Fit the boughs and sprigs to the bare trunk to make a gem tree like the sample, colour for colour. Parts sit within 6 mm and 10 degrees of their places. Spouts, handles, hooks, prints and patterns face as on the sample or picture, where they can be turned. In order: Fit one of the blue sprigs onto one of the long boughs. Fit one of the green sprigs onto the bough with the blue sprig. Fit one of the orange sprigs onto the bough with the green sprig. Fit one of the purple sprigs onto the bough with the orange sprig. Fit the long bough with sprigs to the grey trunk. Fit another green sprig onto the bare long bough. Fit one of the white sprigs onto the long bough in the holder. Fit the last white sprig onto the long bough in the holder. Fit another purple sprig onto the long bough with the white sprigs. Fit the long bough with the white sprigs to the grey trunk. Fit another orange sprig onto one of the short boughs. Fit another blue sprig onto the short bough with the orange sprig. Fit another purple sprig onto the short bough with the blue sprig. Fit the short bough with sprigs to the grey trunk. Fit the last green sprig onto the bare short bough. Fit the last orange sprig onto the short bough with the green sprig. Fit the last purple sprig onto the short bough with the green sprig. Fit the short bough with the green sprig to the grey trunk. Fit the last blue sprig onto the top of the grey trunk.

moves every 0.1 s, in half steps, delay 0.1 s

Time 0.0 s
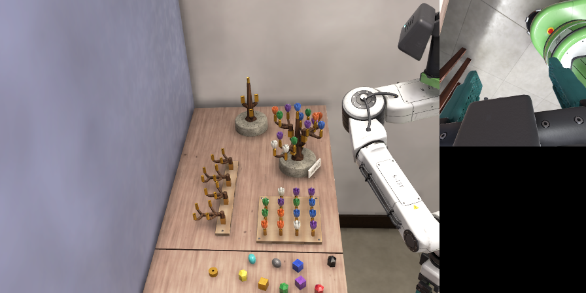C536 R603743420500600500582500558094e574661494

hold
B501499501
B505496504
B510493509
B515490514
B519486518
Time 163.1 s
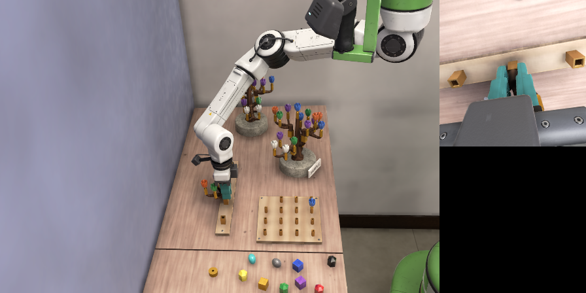C536 R484773550503600498489499401014e530666598

R500496500
R500476500
R500450502e495458509
R499430508
R497422520500498500500
R496424548500496500500
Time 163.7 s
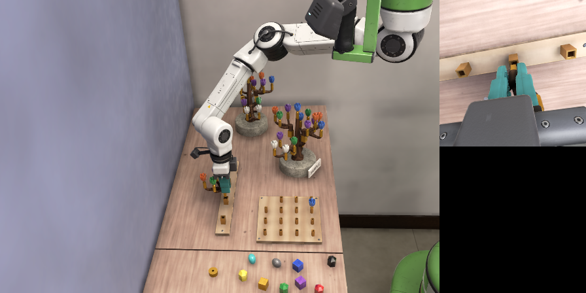C536 R483760552503600498489499401014e530656602

R494432574500496500500
R496444590500496500500
R497454596502496500500
R501460599500496502500
R505464600500494502500
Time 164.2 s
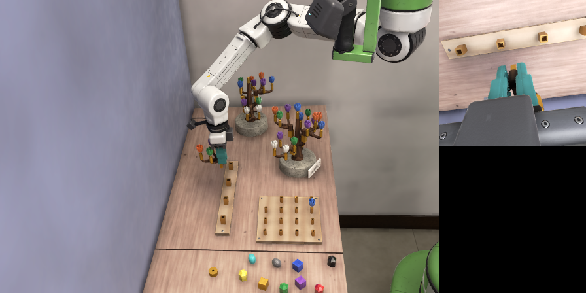C536 R482747572502600499492499400014e539646618

R508468602
R508472602502496500500
R512474605502496500500
R514474603500496500500
R518476603500496502500
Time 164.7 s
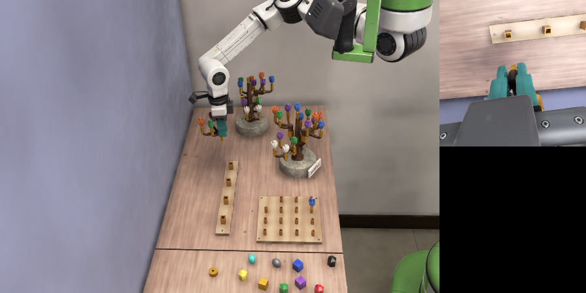C536 R484739600502600499497499400014e552642631

R520478604500494502500
R525478602
R527480600502496500500
R529482601502496500500
R533486601500496500500
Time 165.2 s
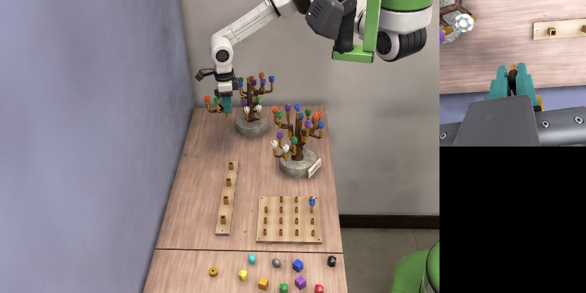C536 R490733627501600500501500400014e565640640

R537488602500496502500
R539490598502494502500
R540494592
R539502586500496500500
R532512565
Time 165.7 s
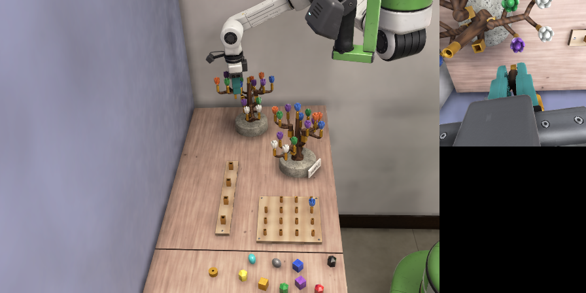C536 R500731653500600500505500400014e577642646

R523516541500498500500
R512512518502498500500
hold
hold
hold
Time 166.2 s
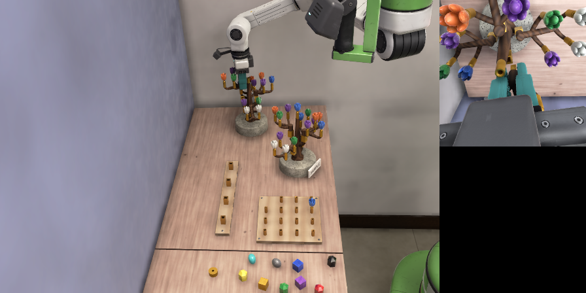C536 R504734661500600500507500400014e579644647

R503510508
R504518517
R504520515500502502500
R501516504
R500516500
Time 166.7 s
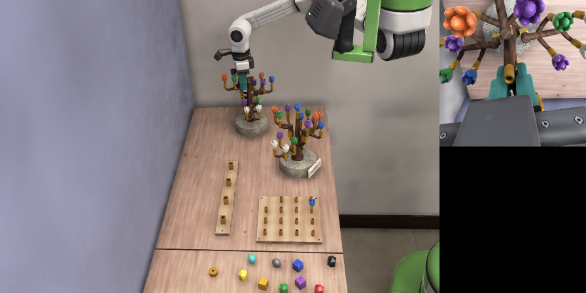C536 R504737663499600500506500400014e579647647

R500518500
R500526500
R500530500
R500530498
R500526498
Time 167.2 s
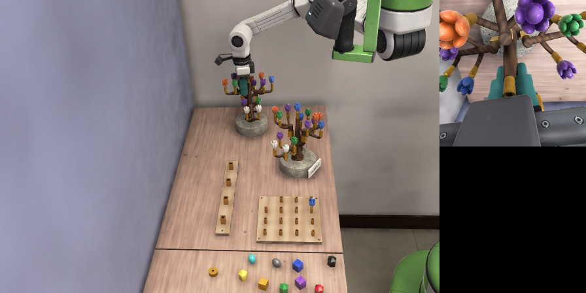C536 R504743663499600500506500400014e578651647

hold
hold
R502506500
R502502500500498500514
R500500498
R500500498500500500500
